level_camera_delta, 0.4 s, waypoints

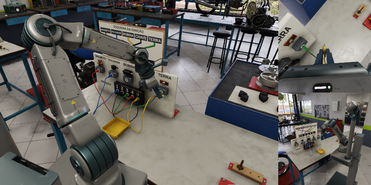R 88 491 750, 44 90 6, 13 0 -99, 11. Base. Camera 714, -1 54 84, 100 1 0

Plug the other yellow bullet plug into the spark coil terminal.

R380503603500451500489 B500500500
